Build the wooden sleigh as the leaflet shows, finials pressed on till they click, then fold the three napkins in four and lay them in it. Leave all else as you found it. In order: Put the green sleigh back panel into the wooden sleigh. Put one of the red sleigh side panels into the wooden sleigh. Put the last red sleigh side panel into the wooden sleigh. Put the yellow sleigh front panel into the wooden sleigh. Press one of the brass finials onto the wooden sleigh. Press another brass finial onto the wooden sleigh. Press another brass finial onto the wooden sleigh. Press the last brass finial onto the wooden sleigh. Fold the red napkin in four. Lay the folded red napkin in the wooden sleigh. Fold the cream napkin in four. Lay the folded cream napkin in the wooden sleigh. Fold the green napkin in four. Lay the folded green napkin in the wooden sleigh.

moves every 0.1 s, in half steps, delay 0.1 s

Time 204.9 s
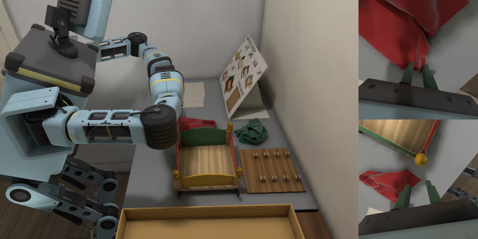C535 R477662476500600500422500437038e476607399 L476688518500600500404500474013e437615583

L499506501500500500503
L499506501500500500495
hold
hold
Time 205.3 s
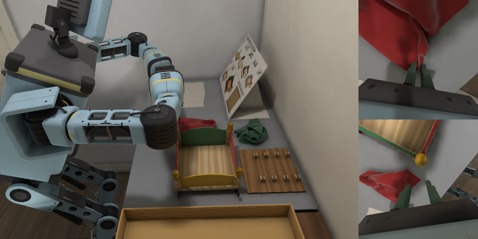C535 R477662476500600500422500437038e476607399 L476688518500600500404500473006e437615583

L499508501499500501503
L499508501500500500495
L499506501
hold
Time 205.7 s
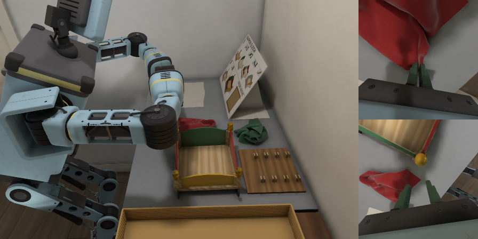C535 R477661476500600500422500437038e476607399 L476688518500600500404500474002e437615583

hold
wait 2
R500502503500506500500 L499504504
R499506507500512500500 L499498507
R499512513500522500500 L497490514
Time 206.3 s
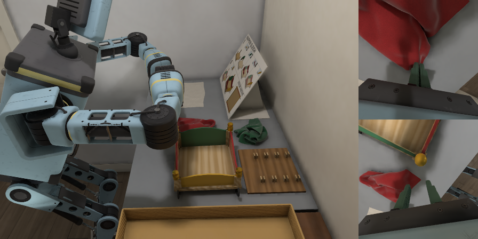C535 R477662477500600500420500439038e476608400 L476688519500600500404500474002e437615583

R499516516500530500500 L499482518
R497518514500534500500 L500480523499504501500
R497518514500536500500 L499482527500508503500
R497518511500536500500 L498486528501510501500
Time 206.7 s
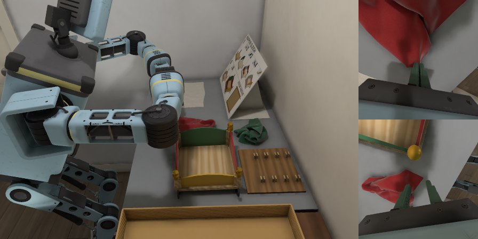C535 R476665480500600500409500458038e477610403 L475685523500600499403499475002e434613587

R500516508500536500500e500504508 L499490530500514500500
R500516508500536500500e500502506 L499494530500516500500
R500518508500536500500 L498494531500516500500
R499520507500536500500 L498496531500516500500
